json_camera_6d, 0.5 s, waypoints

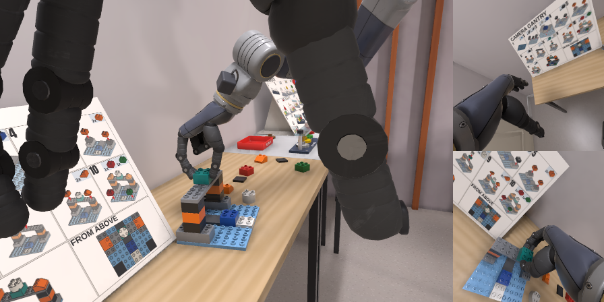R -48 40 571, 5 96 26, -95 -3 30, 25, tips 15 25 124, 23 65 125, 7 66 125, -10 43 56, -22 42 51. L -16 13 96, 6 96 26, 98 0 -21, 96, tips 15 12 123, 21 -106 124, 4 -106 125, -13 -107 122, -28 -104 102. Base. Camera 296, -5 -96 -26
{"right": {"position": [-0.048, 0.040, 0.571], "rotation": [-0.293, 0.261, -0.920, -0.955, -0.026, 0.297], "gripper": 0.025, "thumb": [0.015, 0.025, 0.124], "index": [0.023, 0.065, 0.125], "middle": [0.007, 0.066, 0.125], "ring": [-0.010, 0.043, 0.056], "little": [-0.022, 0.042, 0.051]}, "left": {"position": [-0.016, 0.013, 0.096], "rotation": [0.207, -0.263, 0.942, 0.977, 0.001, -0.214], "gripper": 0.096, "thumb": [0.015, 0.012, 0.123], "index": [0.021, -0.106, 0.124], "middle": [0.004, -0.106, 0.125], "ring": [-0.013, -0.107, 0.122], "little": [-0.028, -0.104, 0.102]}, "base": [0.000, 0.000, 0.000]}

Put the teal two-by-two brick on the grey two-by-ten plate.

{"right": {"position": [-0.045, 0.053, 0.574], "rotation": [-0.294, 0.261, -0.920, -0.954, -0.025, 0.298], "gripper": 0.011, "thumb": [0.019, 0.060, 0.110], "index": [0.021, 0.046, 0.119], "middle": [0.005, 0.050, 0.118], "ring": [-0.011, 0.042, 0.056], "little": [-0.022, 0.042, 0.051]}, "left": {"position": [-0.016, 0.013, 0.096], "rotation": [0.207, -0.264, 0.942, 0.977, 0.001, -0.214], "gripper": 0.096, "thumb": [0.015, 0.012, 0.123], "index": [0.021, -0.106, 0.124], "middle": [0.004, -0.106, 0.125], "ring": [-0.013, -0.107, 0.122], "little": [-0.028, -0.104, 0.102]}, "base": [0.000, 0.000, 0.000]}
